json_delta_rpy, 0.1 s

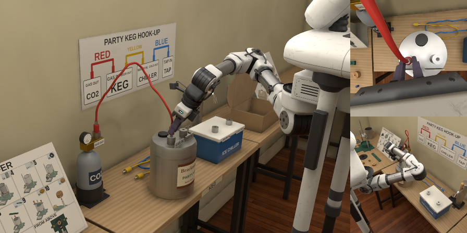R 602 210 269, 43 13 -89, 29 -96 1, 18. Base. Camera -234 1215 828, 59 -72 -36, -76 -65 4

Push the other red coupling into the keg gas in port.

{"arm": {"position": {"x": 0.7, "y": 0.1, "z": -3.7}, "grip": 0.00}}
